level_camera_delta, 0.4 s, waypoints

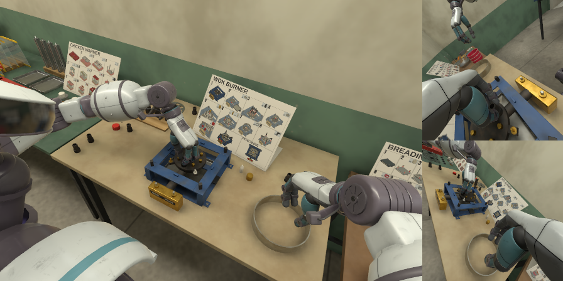R 255 528 318, 0 100 0, -13 0 99, 35, tips 22 30 153, 34 86 155, 9 86 155. L -60 645 598, 1 100 0, -79 0 61, 8, tips 21 -40 153, 35 -70 155, 9 -68 154. Base. Camera 768, 4 68 74, 100 -6 0

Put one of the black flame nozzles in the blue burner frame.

R500500500500500501501t500500500i500500500m500501500 L500499500500500500501t500501500i500499500m500499500 B499500500
